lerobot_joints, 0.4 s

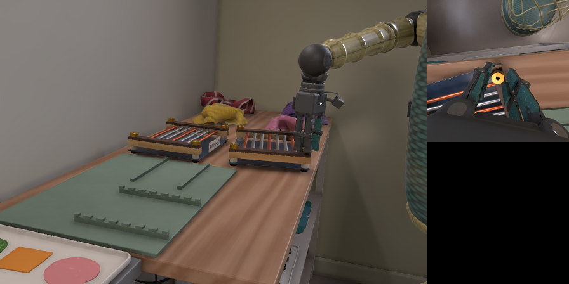R joints 110 72 59 141 -95 -78 -100, 464 -287 79, -1 0 -100, 21 98 0, 32. Torso joints 679. Base. Camera 147 862 366, 46 -86 -24, -88 -48 5
{"j1.pos": 110.4, "j2.pos": 72.1, "j3.pos": 58.7, "j4.pos": 141.0, "j5.pos": -95.0, "j6.pos": -77.9, "j7.pos": -100.0, "grip.pos": 28, "t1.pos": 679.3, "forward.pos": 0.0, "left.pos": 0.0, "turn_left.pos": 0.0}

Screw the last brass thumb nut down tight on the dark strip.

{"j1.pos": 111.2, "j2.pos": 71.9, "j3.pos": 58.1, "j4.pos": 141.0, "j5.pos": -94.6, "j6.pos": -77.9, "j7.pos": -132.0, "grip.pos": 13, "t1.pos": 678.3, "forward.pos": -0.1, "left.pos": 0.0, "turn_left.pos": 0.0}
